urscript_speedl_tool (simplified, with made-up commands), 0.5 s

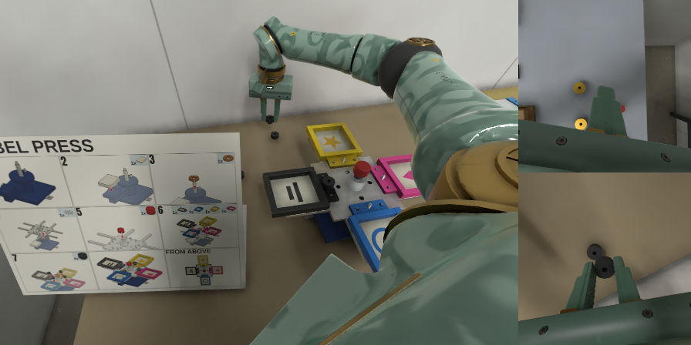R 32 413 574, 1 100 1, -99 1 15, 24. L -524 305 -275, -43 90 2, 3 -1 100, 0. Base. Head -43 49. Camera 493, 0 76 65, 100 0 0

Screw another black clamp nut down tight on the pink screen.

right: speedl(in_tool([0.000, 0.000, 0.000, 0.00, 0.00, 0.00]), a=5)
right: rq_move(255)
left: speedl(in_tool([0.000, 0.000, 0.000, 0.00, 0.00, 0.00]), a=5)
left: rq_move(254)
set_base([0.003, -0.001, -0.582])
set_head([0.00, 0.00])
